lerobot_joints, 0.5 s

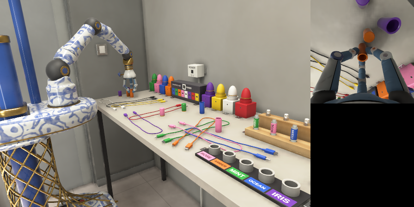R joints -27 45 -2 84 1 51 27, 543 236 50, 0 -1 -100, 100 -2 0, 19, tips 0 -17 148, 16 8 149, -16 8 148. Torso joints 554. Base. Camera -88 -1195 360, 48 84 -26, 86 -51 -7
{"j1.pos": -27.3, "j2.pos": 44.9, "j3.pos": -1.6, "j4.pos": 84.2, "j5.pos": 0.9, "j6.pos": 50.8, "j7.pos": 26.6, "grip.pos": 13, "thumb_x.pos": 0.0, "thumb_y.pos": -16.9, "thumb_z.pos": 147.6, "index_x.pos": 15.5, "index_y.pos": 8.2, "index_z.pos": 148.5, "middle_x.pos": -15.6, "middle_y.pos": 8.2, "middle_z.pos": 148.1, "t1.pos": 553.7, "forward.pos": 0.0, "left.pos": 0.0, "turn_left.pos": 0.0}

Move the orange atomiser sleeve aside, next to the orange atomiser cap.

{"j1.pos": -27.3, "j2.pos": 45.0, "j3.pos": -1.6, "j4.pos": 84.2, "j5.pos": 0.9, "j6.pos": 50.7, "j7.pos": 26.6, "grip.pos": 44, "thumb_x.pos": 0.0, "thumb_y.pos": -41.1, "thumb_z.pos": 145.9, "index_x.pos": 33.1, "index_y.pos": 18.6, "index_z.pos": 147.1, "middle_x.pos": -33.2, "middle_y.pos": 18.6, "middle_z.pos": 146.7, "t1.pos": 553.7, "forward.pos": 0.0, "left.pos": -0.1, "turn_left.pos": 0.0}
